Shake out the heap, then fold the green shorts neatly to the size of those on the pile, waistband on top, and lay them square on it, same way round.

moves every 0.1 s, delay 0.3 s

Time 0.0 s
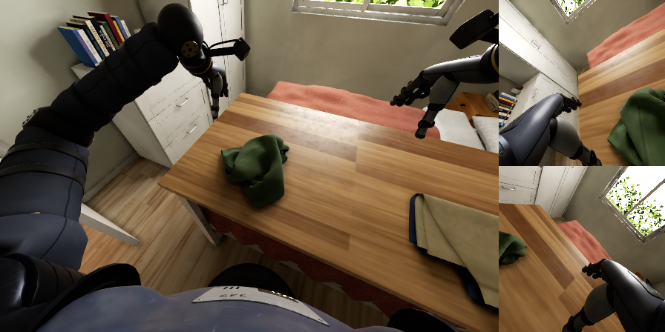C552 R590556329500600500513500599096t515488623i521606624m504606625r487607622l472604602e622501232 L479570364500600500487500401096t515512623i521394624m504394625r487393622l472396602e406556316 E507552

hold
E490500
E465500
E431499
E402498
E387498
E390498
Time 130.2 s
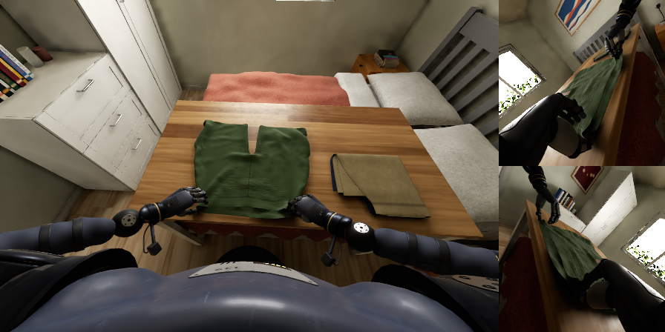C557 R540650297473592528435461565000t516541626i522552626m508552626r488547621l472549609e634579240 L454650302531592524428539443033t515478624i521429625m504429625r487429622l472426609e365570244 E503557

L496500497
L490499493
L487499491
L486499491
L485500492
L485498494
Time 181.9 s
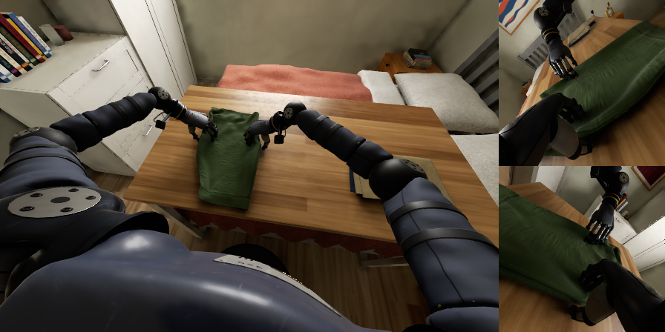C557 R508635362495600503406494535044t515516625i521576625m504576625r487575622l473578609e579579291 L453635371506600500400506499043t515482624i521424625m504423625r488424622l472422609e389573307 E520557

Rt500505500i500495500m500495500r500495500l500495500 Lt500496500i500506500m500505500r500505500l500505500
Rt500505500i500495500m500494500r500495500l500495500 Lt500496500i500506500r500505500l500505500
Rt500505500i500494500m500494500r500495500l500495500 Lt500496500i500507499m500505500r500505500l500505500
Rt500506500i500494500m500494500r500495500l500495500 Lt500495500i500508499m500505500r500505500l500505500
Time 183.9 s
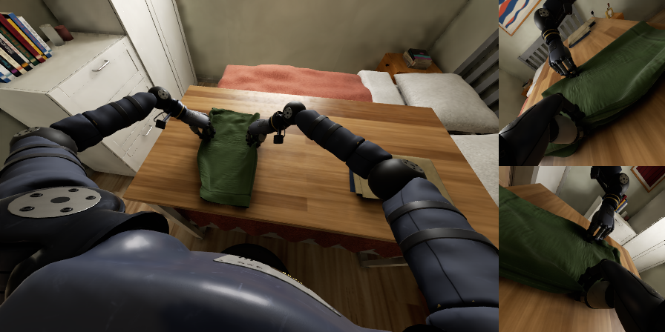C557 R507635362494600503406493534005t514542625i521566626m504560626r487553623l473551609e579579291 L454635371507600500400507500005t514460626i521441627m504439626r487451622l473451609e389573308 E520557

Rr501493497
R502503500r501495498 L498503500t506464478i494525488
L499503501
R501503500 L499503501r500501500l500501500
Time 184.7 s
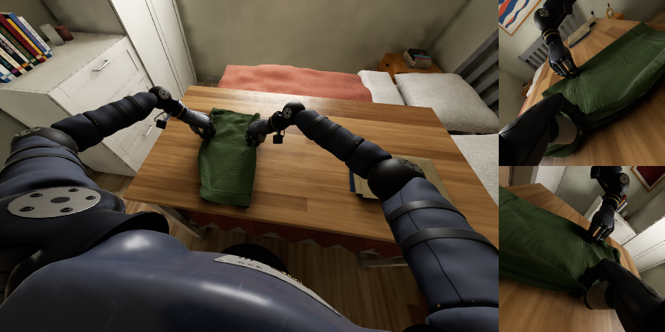C557 R507635362494600503406493535000t516547623i522563626m505560626r488553621l473555609e578579291 L454635371507600500400507500000t512455623i522444627m504441625r487450621l473448610e389573308 E520557

R499503501r500496498 L502503500
R499503501
R499503501 L502503500i496526488
R498503501 L502503500
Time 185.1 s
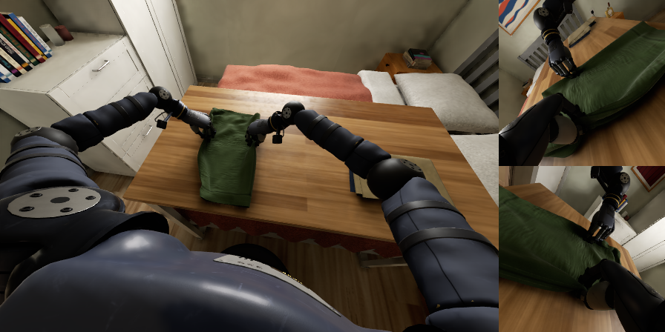C557 R506635362494600503406494535000t516546623i522562626m505560626r488553621l473555609e578579291 L455635371506600501400506499000t513455623i523444627m504441625r487450621l473449609e389573308 E520557

L503502500
R499503500
R499503500 L502503499
R499503500 Lm501512495
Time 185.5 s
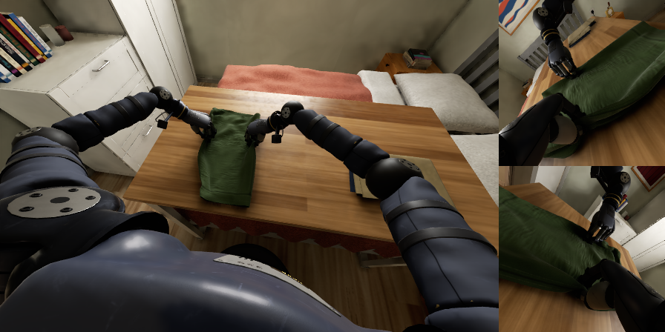C557 R506635363494600503406494535000t516546623i522562626m505560626r488552621l473555609e577579292 L455635371506600501400506499000t513455623i523444627m504441625r487450621l473449609e389573308 E520557

hold
R499503500 L501503500
hold
hold
R500499500500500501500 L501498500499500498500
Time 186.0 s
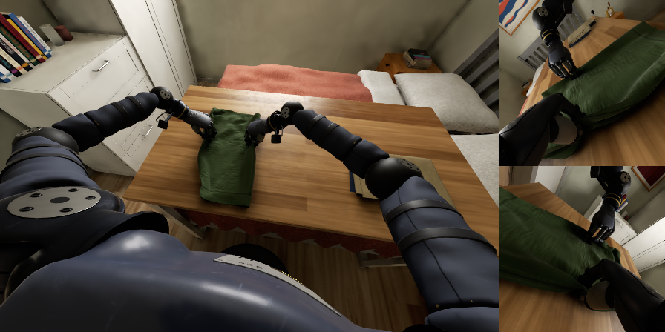C557 R505635363494600503406494535000t516546623i522562626m505560626r488552621l473555609e577579292 L456635371506600501400506499000t513455624i523444627m504441626r487450621l473449609e389573308 E520557

R500494500500500503500 L500494500499500497500
R501490500501500504500m500485493 L499490500500500496500
R502488499501500504500e509496499 L499487500501500496500
R502486499501500504500 L499486500500500496500
R501485500501500504500 L500486500500500496500
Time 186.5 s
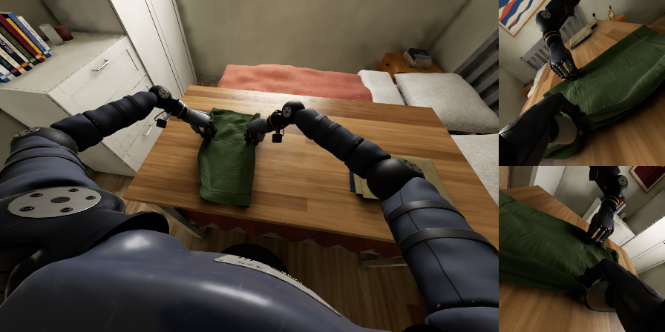C558 R505633362491600503407491535000t516547623i523562626m505561627r488552621l473555609e578579291 L456633370509600500400509499000t513455623i523444627m505441626r487450621l473449609e389573307 E520557

R501485500502500505500 L499485500500500494500
R502484499503500507500 L498484499500500492500e494493495
R502484497503500508500 L497484498500500491500e494493495
R502484497503500508500 L498483498500500491500
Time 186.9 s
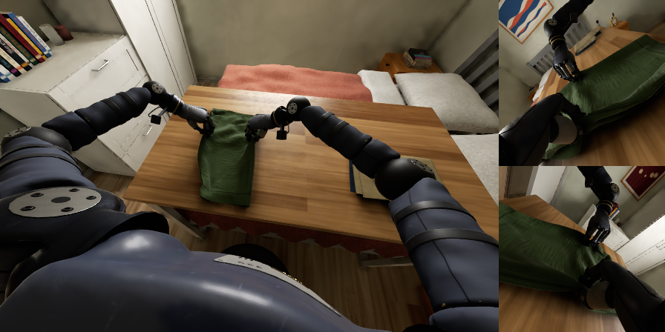C557 R506627362485599505407484534000t516547623i523562626m504560627r488552621l473555609e582578290 L456627371516599500401516499000t513455623i523444627m505441626r487450622l473449609e387571306 E520557

R501485498503500509500 L498485499500500492500
R501488499503500508500 L498489499500500492500
R501494499501500505500 L498493500
L499497500
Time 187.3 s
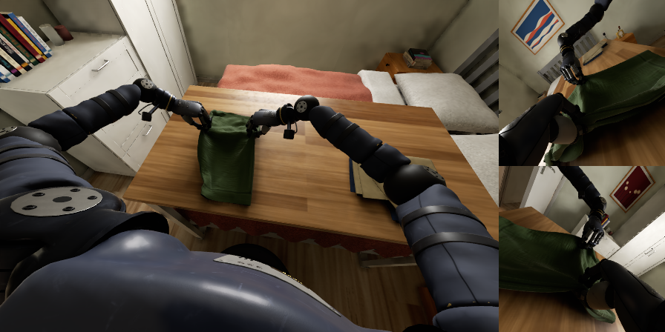C557 R506620362474596510410472533000t516548623i523562626m504560627r488551620l473555609e587580288 L455620370529596500404529499000t513455623i523444627m505441626r487450622l473449609e385569304 E520557

R500499500500500500500
hold
hold
hold
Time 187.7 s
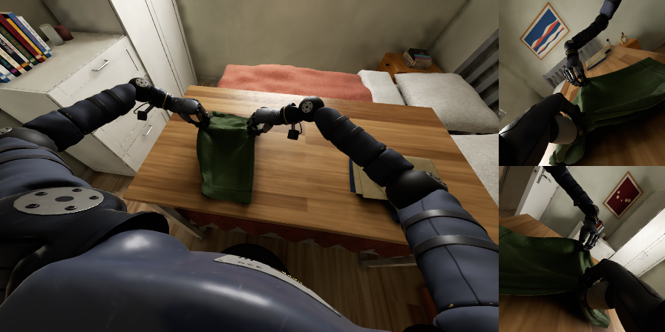C557 R506617361468594512412466533000t516548623i523562626m504561627r488551620l473555609e589582286 L455617370534594500406534499000t513455623i523444627m505441626r487450622l473449609e384568303 E520557

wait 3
R501492498501500502500 L500492498500500497500
R501484497502500504500 L499485497500500495500
R501479496502500505500 L498480496500500495500
R501478495502500505500 L498477496500500495500
R501476495502500505500e510495497 L498475496500500495500
